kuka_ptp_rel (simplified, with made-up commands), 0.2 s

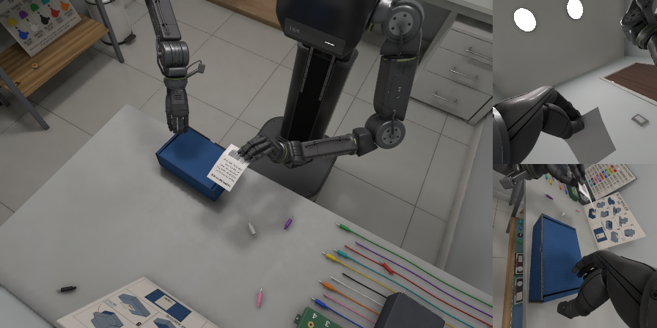R joints 90 65 -104 114 69 -45 12, 502 -234 933, 4 -15 -99, 74 67 -7, 54, tips 13 6 104, 18 73 105, 3 73 106, -11 73 102, -23 73 92. L joints 24 24 -57 90 50 50 -33, 538 2 996, 89 -45 10, 15 7 -99, 0, tips 14 -33 104, 18 -42 105, 4 -41 104, -10 -40 101, -23 -40 92. Torso joints 735. Base. Camera 945 229 1740, -44 -23 -86, -51 86 3

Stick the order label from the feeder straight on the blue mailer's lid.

R: PTP_REL {A1 0.01, A2 0.02, A3 0.01, A4 -0.02, A5 0.06, A6 0.00, A7 -0.07}
L: PTP_REL {A1 -2.25, A2 -7.37, A3 0.02, A4 -2.15, A5 2.58, A6 -3.41, A7 -6.14}
